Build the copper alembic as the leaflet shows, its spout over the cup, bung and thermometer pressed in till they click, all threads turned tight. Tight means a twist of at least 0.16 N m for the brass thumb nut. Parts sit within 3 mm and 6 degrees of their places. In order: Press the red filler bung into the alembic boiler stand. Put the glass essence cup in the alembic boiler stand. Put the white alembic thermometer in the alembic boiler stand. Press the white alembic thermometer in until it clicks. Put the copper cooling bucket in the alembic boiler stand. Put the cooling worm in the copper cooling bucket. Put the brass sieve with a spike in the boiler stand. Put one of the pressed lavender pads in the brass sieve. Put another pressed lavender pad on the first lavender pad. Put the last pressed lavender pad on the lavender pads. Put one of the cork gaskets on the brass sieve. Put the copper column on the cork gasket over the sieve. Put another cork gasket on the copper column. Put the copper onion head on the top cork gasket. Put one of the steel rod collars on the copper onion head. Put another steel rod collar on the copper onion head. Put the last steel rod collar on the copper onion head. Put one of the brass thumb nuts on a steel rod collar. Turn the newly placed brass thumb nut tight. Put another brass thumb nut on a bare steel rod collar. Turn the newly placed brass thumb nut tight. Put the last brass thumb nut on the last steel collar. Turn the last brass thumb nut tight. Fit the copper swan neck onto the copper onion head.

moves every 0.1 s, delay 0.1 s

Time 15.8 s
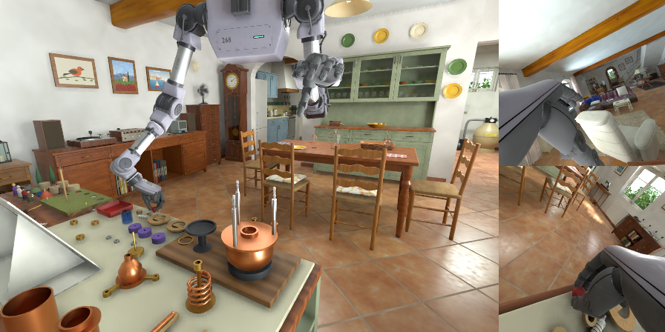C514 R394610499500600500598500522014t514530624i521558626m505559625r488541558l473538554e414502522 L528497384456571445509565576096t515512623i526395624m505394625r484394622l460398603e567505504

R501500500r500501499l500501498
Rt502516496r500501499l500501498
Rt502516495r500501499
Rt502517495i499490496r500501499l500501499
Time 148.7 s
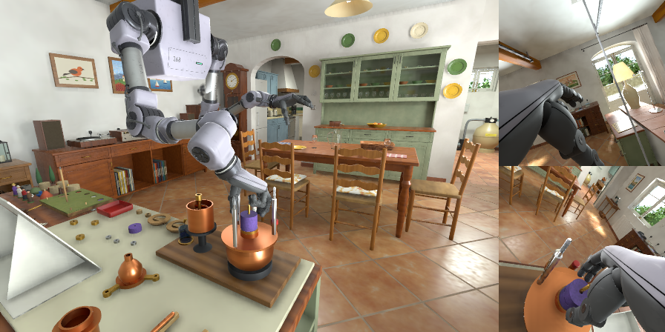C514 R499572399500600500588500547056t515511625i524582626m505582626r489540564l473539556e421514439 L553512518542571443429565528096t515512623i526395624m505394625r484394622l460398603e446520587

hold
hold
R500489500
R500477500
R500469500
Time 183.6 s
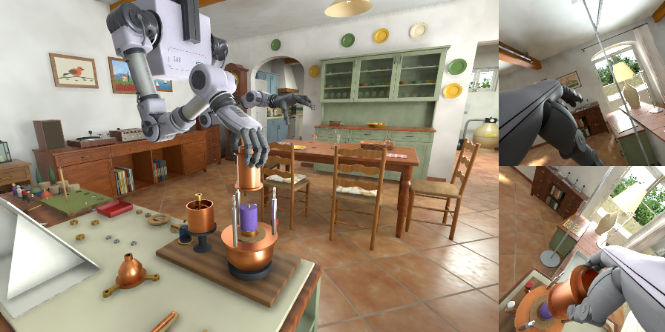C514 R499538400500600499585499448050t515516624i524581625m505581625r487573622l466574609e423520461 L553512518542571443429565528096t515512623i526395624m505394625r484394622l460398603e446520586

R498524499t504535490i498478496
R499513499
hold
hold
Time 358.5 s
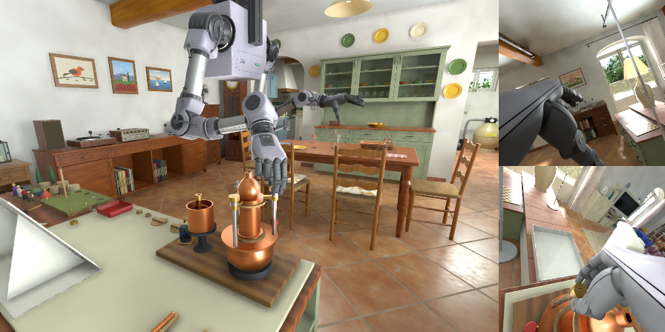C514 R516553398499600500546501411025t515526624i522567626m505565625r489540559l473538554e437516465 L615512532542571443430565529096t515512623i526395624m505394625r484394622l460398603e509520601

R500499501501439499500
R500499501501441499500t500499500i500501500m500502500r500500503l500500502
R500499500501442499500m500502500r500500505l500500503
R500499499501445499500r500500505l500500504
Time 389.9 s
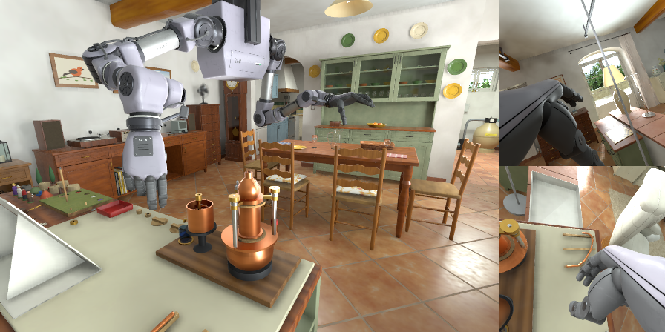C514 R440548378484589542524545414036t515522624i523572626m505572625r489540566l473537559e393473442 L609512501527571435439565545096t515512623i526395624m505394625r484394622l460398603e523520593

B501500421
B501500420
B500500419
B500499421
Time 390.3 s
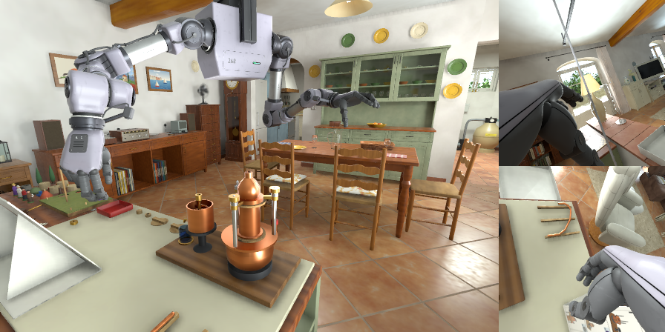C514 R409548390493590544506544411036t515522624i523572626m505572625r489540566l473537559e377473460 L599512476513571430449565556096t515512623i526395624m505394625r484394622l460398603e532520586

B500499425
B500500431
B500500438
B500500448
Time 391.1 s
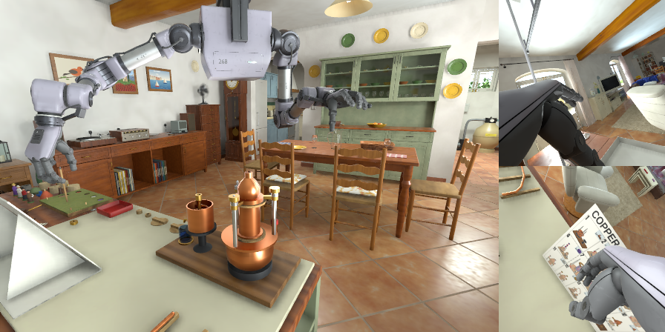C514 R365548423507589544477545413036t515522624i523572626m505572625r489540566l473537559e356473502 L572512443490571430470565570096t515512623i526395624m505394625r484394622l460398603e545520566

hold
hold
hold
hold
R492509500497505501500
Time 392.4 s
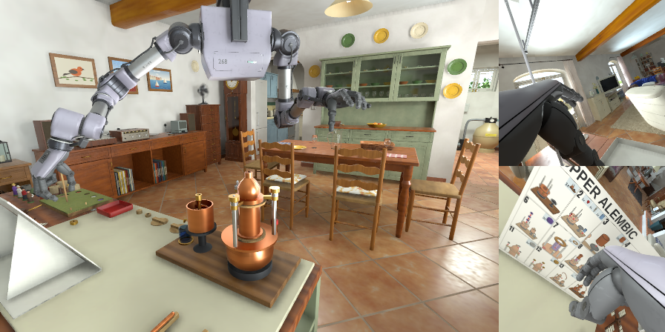C514 R350568434504595530441526424036t515522624i523572626m505572625r489540566l473537559e361484515 L572512443490571430470565570096t515512623i526395624m505394625r484394622l460398603e545520567

R480525529493519504500
R480523529493518503500
R478522530493518503500
R477520531493518503500
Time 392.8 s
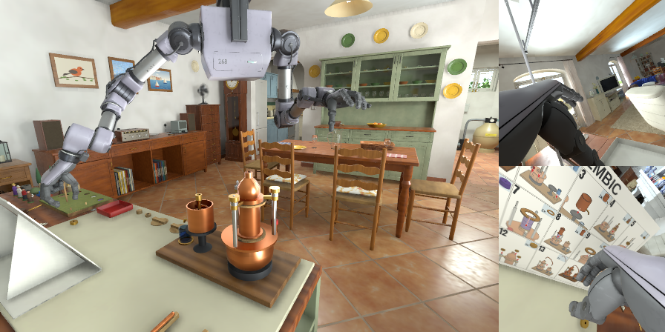C514 R341580447505598518419515443036t515522624i523572626m505572625r489540566l473537559e364488525 L572512443490571430470565570096t515512623i526395624m505394625r484394622l460398603e545520567

R475520533493518503500
R474521536492517503500
R473522539492516504500
R475526538493514504500
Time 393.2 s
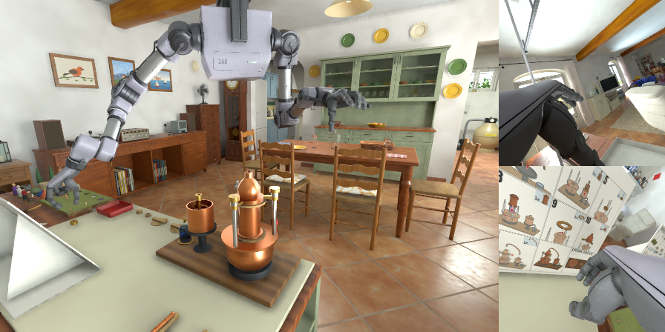C514 R331589461504600506407506464036t515522624i523572626m505572625r489540566l473537559e367490532 L572512443490571430470565570096t515512623i526395624m505394625r484394622l460398603e545520567

R478530534495512504500
R488530521497507503500
R497525508
R501515501
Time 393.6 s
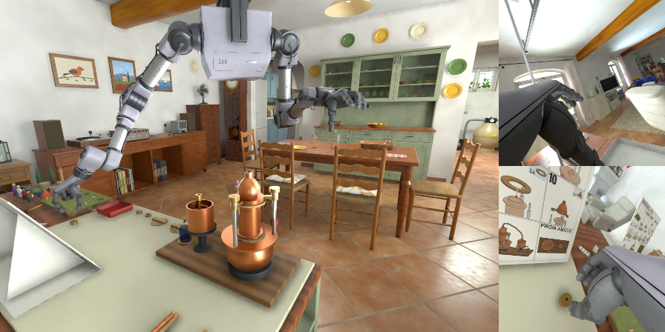C514 R323601473500600500403500477036t515522624i523572626m505572625r489540566l473537559e375499533 L572512443490571430470565570096t515512623i526395624m505394625r484394622l460398603e545520566

hold
hold
hold
R499509499
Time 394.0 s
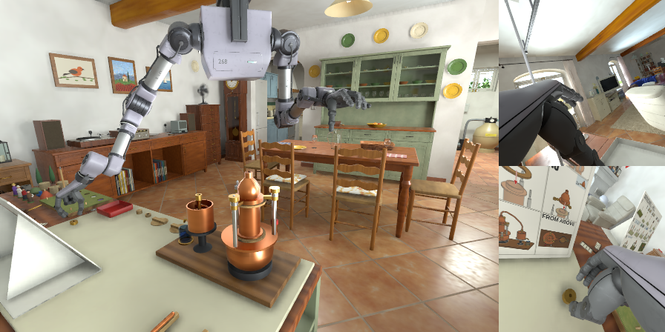C514 R323603473500600500403500477036t515522624i523572626m505572625r489540566l473537559e377500532 L572512443490571430470565570096t515512623i526395624m505394625r484394622l460398603e545520566

R499518498
R501521498
R501517499
R500511500
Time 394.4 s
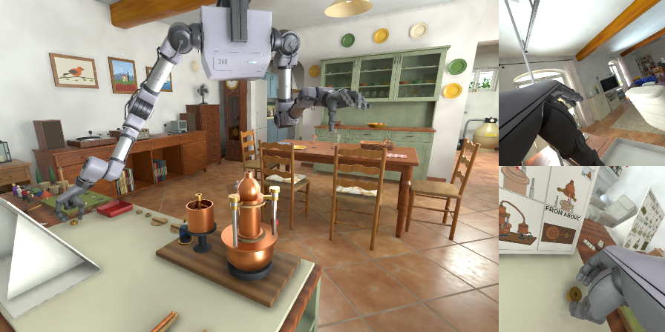C514 R323610472500600500403500477036t515522624i523572626m505572625r489540566l473537559e383506525 L572512443490571430470565570096t515512623i526395624m505394625r484394622l460398603e545520566

hold
hold
Rt500501501i500498500m500498500
Rt500504501i499494500m500495500
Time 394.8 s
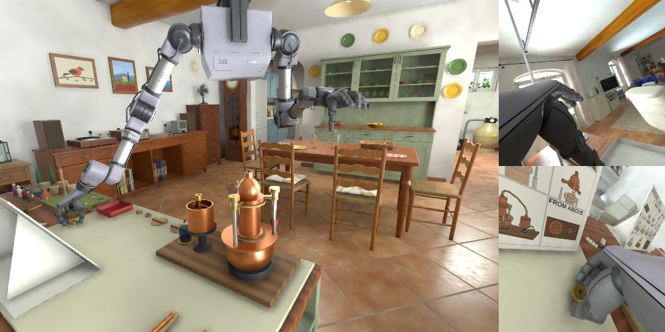C514 R323612472500600500403500477036t515521624i523572626m505572625r489540566l473537559e384507524 L572512443490571430470565570096t515512623i526395624m505394625r484394622l460398603e545520566

Rt500505500m500495500
Rt500506500i499494500m500495500
Rt500506500i499494500m500495500
Ri499494500m500495500
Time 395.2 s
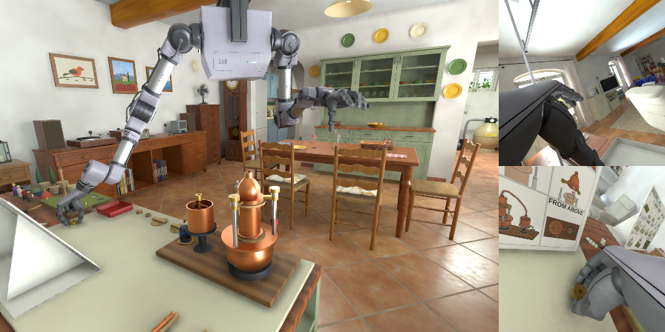C514 R323612472500600500403500477024t515527625i522566626m505566625r489540566l473537559e384507524 L572512443490571430470565570096t515512623i526395624m505394625r484394622l460398603e545520567

Rt501500500i500499500m500495500
Rt501504499i500497499m500499499
Rt501510497i500496498m500498498r500500499l500500499
Rt501513496i500494498m500497498r500500497l500500497
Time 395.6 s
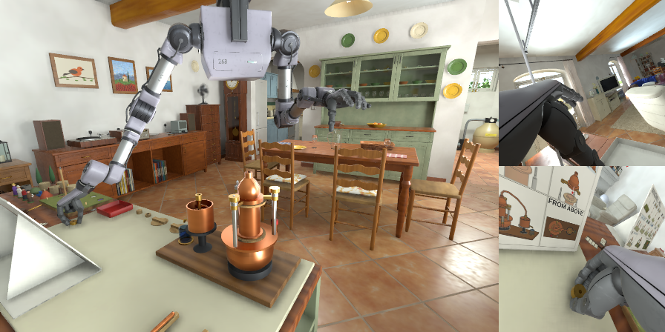C514 R323612472500600500403500477021t515527625i522563626m505563625r489540566l473537559e384507524 L572512443490571430470565570096t515512623i526395624m505394625r484394622l460398603e545520567

hold
Rt501510497i499493498r500500497
Rm500495498r500500497l500500498
Rl500500498
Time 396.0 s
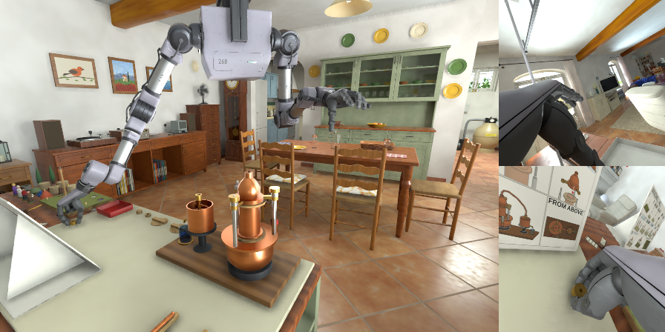C514 R323612472500600500403500477020t515529624i522564625m505564625r489540562l473537556e384507524 L572512443490571430470565570096t515512623i526395624m505394625r484394622l460398603e545520566

Rt501511497r500500497l500500498
R500498500l500501498
R499489500r500501497l500501498
R499477500l500501498
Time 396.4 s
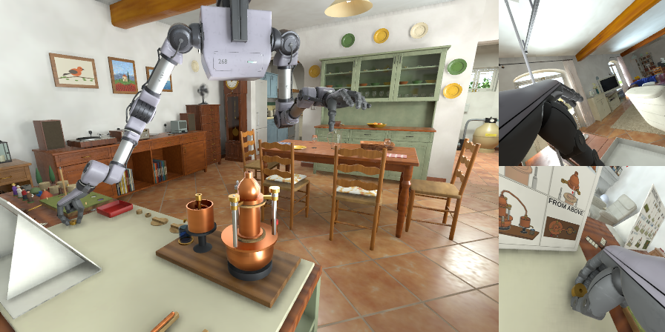C514 R324611472500600500403500477020t515529624i522564625m505564625r489540559l473538554e382506526 L572512443490571430470565570096t515512623i526395624m505394625r484394622l460398603e545520566

R501465497500497500500
R506458492500494500500r500501498l500501498
R512455482500491499500
R517458474500489499500
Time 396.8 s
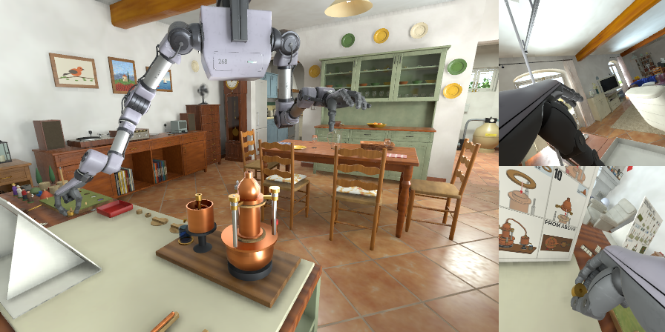C514 R325596470499600500404499472020t515529624i522564625m505564625r488542556l472539551e370492535 L572512443490571430470565570096t515512623i526395624m505394625r484394622l460398603e545520567

R522463467500488499500
R525467464500487500500
R526471462500485500500
R527474460500484500500
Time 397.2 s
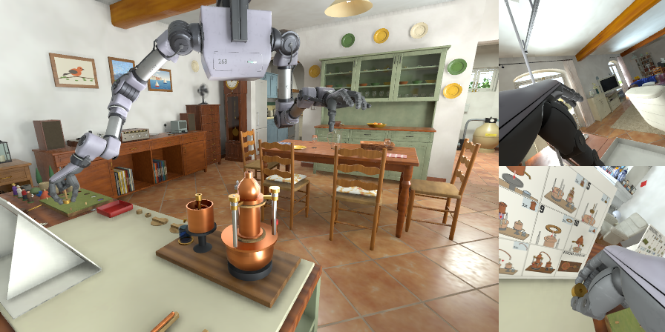C514 R334581456499600500410499456020t515529624i522564625m505564625r488542556l472539551e362482532 L572512443490571430470565570096t515512623i526395624m505394625r484394622l460398603e545520567

R527477459500484499500
R527479459500484499500
R528479457500483500500
R528480458500484500500
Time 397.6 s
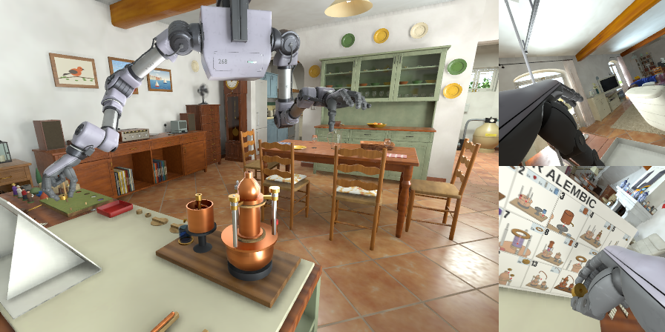C514 R345572439500600500423500436020t515529624i522564625m505564625r488542556l472539551e360482526 L572512443490571430470565570096t515512623i526395624m505394625r484394622l460398603e545520566

R529480457500484500500
R528481458500484500500
R528481459499484499500
R529480458499485499500
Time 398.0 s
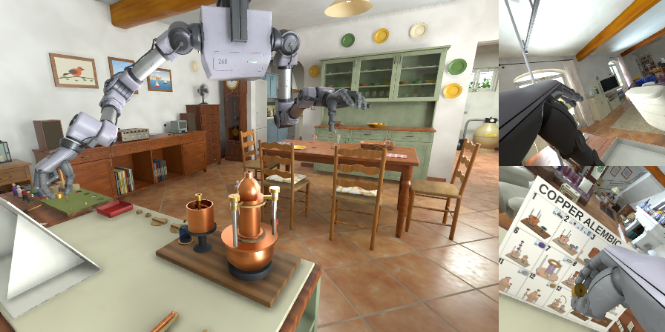C514 R357564422500600500440500420020t515529624i522564625m505564625r488542556l472539551e364488518 L572512443490571430470565570096t515512623i526395624m505394625r484394622l460398603e545520566

R528479458500486500500t500511497i499492498r500501500l500501500
R528479459500487500500
R527479460500489500500
R525479463500490500500
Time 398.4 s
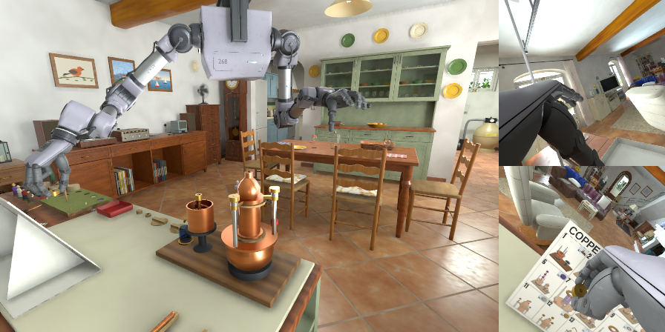C514 R368555404501600500457500410019t514529624i522563625m505564625r488543556l472540551e372497507 L572512443490571430470565570096t515512623i526395624m505394625r484394622l460398603e545520566

R520482470499493500500
R513487481499496500500
R507493490500498500500
hold
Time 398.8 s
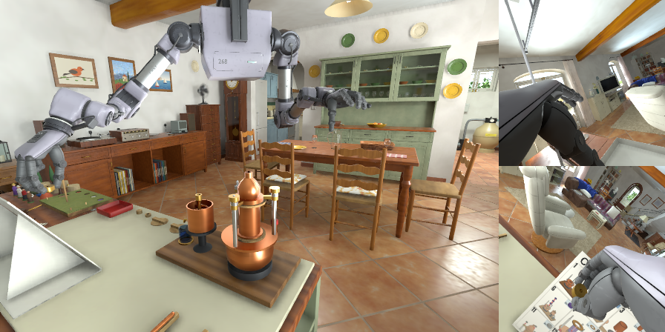C514 R375549394501600500465500406019t514529624i522563625m505564625r488543556l472540551e378500499 L572512443490571430470565570096t515512623i526395624m505394625r484394622l460398603e545520566

hold
hold
hold
hold
B500505500
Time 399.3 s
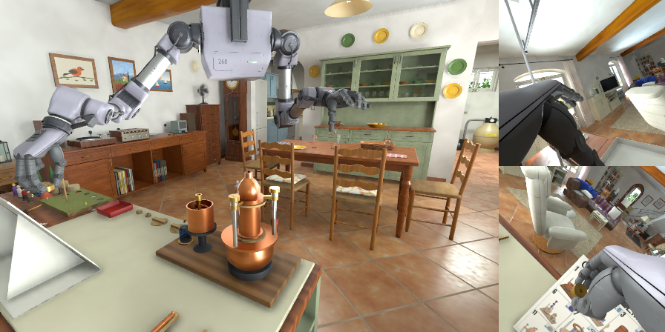C514 R376548393501600500466500406019t514529624i522563625m505564625r488543556l472540551e378501498 L572512443490571430470565570096t515512623i526395624m505394625r484394622l460398603e545520567

Rt502511498 B500513500
B500524500
B500534501
B500543501
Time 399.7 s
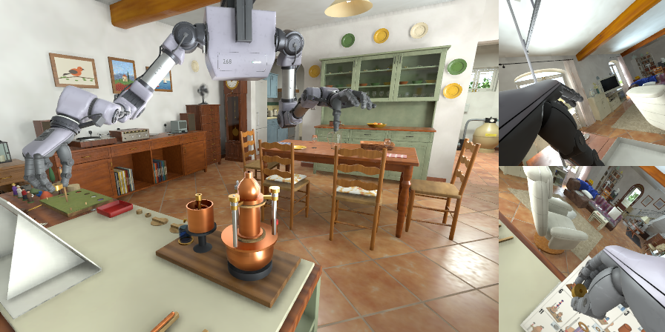C514 R384548395501600500466500406020t514529624i522563625m505563625r488543556l472540551e387501500 L580512445490571430470565570096t515512623i526395624m505394625r484394622l460398603e553520569

B500551500
B501557500
B501562500
B500567501
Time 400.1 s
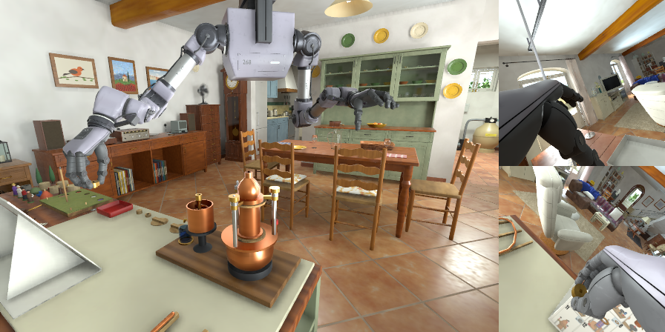C514 R407548400501600500466500406020t514529624i522563625m505563625r488543556l472540551e409501505 L603512450490571430470565570096t515512623i526395624m505394625r484394622l460398603e576520574

B500570501
B500571501
B501571500
B500570500
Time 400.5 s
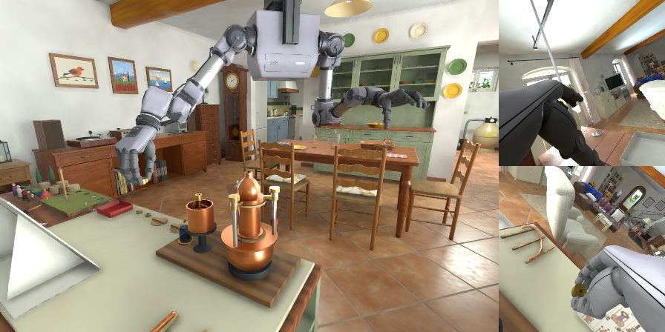C514 R437548407501600500466500406020t514529624i522563625m505563625r488543556l472540551e439501512 L633512458490571430470565570096t515512623i526395624m505394625r484394622l460398603e605520581

Rt502512497 B500567501
B500563501
B501558500
B500551500
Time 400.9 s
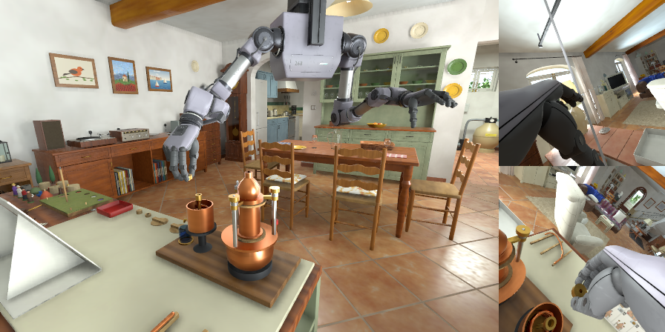C514 R460548412501600500466500406020t514529624i522563625m505563625r488543556l472540551e459501517 L656512463490571430470565570096t515512623i526395624m505394625r484394622l460398603e625520586

B500543500
B500535501
B500526500
B500515500
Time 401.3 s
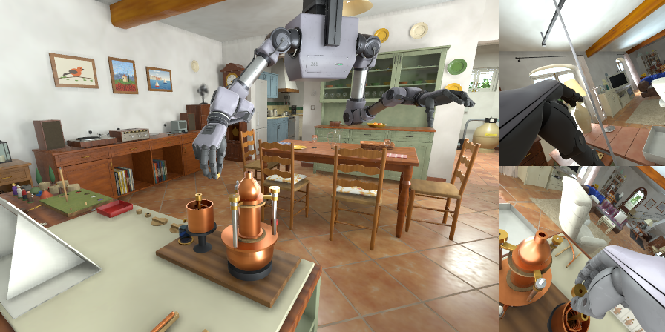C514 R479548416501600500466500406020t514529624i522563625m505563625r488543556l472540551e480501522 L675512468490571430470565570096t515512623i526395624m505394625r484394622l460398603e646520591

hold
hold
hold
hold
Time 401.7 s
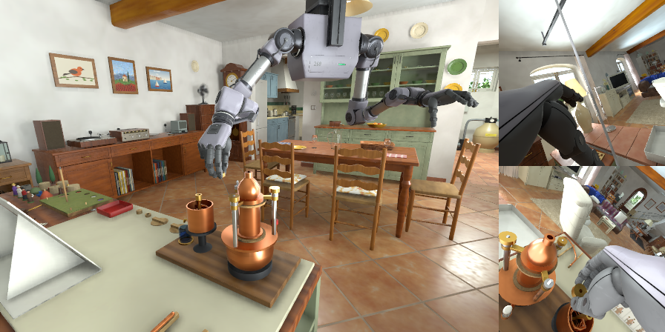C514 R479548417501600500466500406020t514529624i522563625m505563625r488543556l472540551e481501522 L675512468490571430469565570096t515512623i526395624m505394625r484394622l460398603e647520591

hold
hold
R501499500
R509496498
R519492495
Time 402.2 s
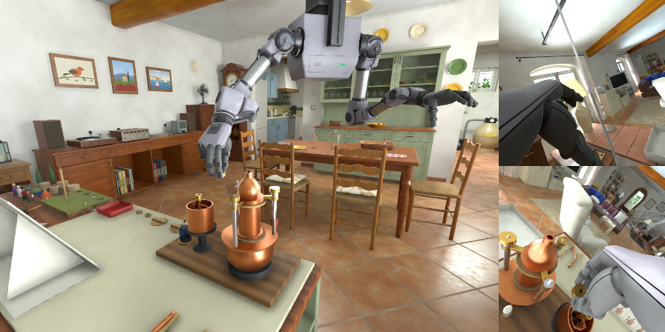C514 R480547417501600500466500406020t514529624i522563625m505563625r488543556l472540551e482501522 L675512468490571430469565570096t515512623i526395624m505394625r484394622l460398603e647520591

R529490492
R531492491500500501500
R521502494
R508511498
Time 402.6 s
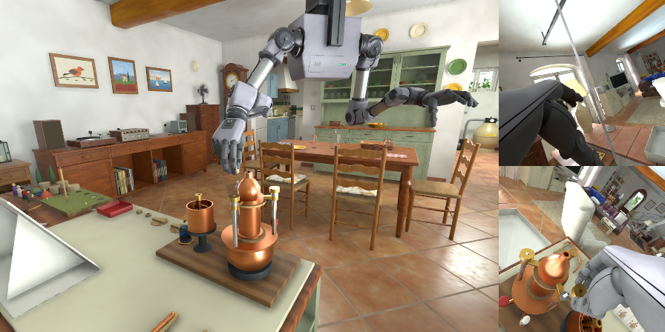C514 R491545413500600500466500406020t514529625i522563625m505563625r488543556l472540551e492507518 L676512468491571430469565570096t515512623i526395624m505394625r484394622l460398603e647520591

R501511501
hold
R500501500
hold
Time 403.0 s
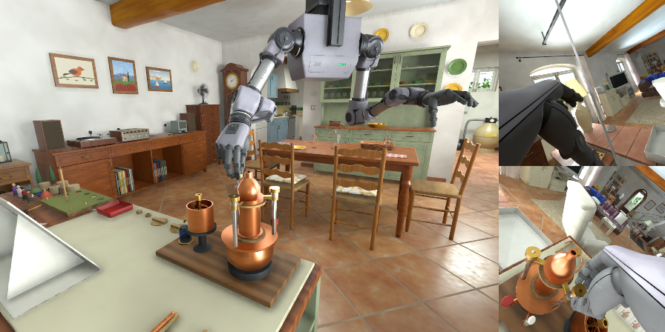C514 R492548413500600500466500406020t514529625i522563625m505563625r488543556l472540551e494509518 L675512468490571430469565570096t515512623i526395624m505394625r484394622l460398603e647520591

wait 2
R500501500
R500503499
R500505499
R500505499
R500505500
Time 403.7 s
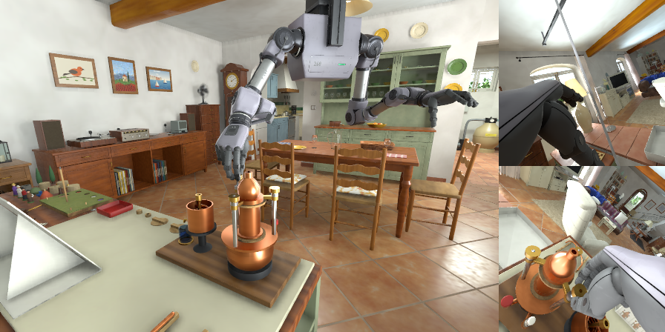C514 R492549413500600500466500406020t514529624i522563625m505563625r488543556l472540551e494509518 L675512468490571430469565570096t515512623i526395624m505394625r484394622l460398603e647520591

R500505500
R500506500
R500506500
R500504500
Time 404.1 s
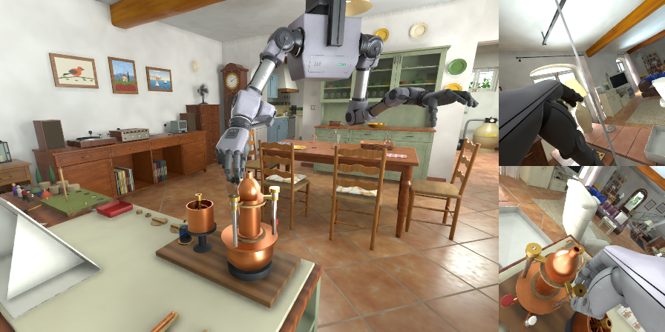C514 R492552413500600500466500406020t514529624i522563625m505563625r488543556l472540551e495510518 L675512468490571430469565570096t515512623i526395624m505394625r484394622l460398603e647520591

hold
hold
R500502500500522499500t503517495i499491497m500494498
R499502500500544499500t503518495i499490497
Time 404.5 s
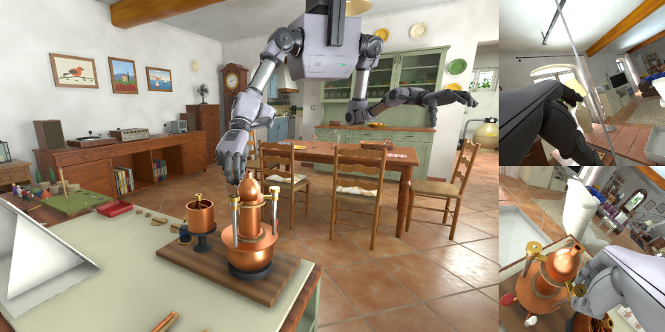C514 R491552413500600500464500407020t514529624i522563626m505563625r488543556l472540551e498511517 L675512468490571430469565570096t515512623i526395624m505394625r484394622l460398603e647520591

R500502500500555500500
R500502500500556501500m500494498
R500502500500557501500
R500502500501557501500
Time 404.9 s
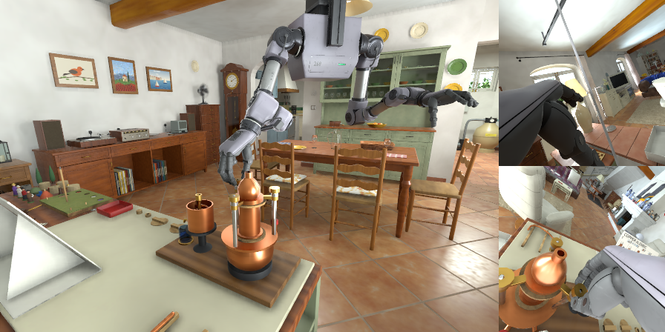C514 R491553413501600499409500458019t514529624i522563625m505563625r488543556l472540551e516512504 L675512468491571430469565570096t515512623i526395624m505394625r484394622l460398603e647520591

R500502500501556500500
R500502500501555500500t502514496i499493498m500496499
R501502501501553500500t501505499i500498499m500498499
R501502501501549501500t501500500i500501500m500500499
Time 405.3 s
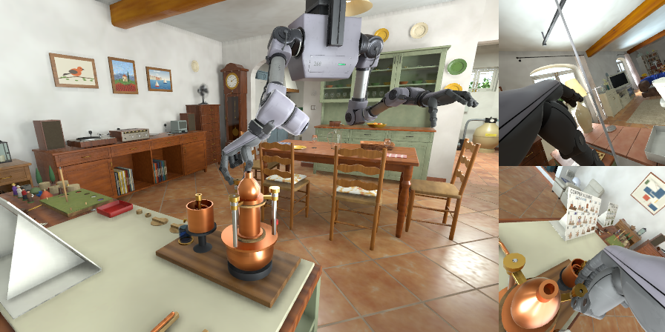C514 R491553413500600499406501535019t514529624i522563625m505563625r488543556l472540551e526500483 L675512468490571430469565570096t515512623i526395624m505394625r484394622l460398603e647520591

R501501501501522501500t501499500m500500499
R501501500501485500500t501499500i500501500m500501500
R501502502500460499500t500499500
R501501501500448500500t500497500i500502500m500502500
